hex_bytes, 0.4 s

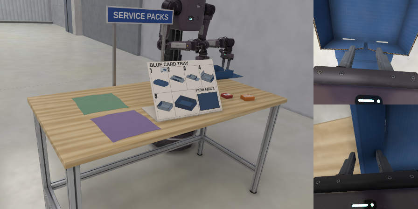R 395 476 1993, 1 100 0, 87 -1 49, 46. L 627 456 2123, 0 100 0, -49 0 87, 47. Base. Camera 533, 2 37 93, 100 -7 0

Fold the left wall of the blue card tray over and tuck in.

809812897800800800AF0800800800800800800932800800800
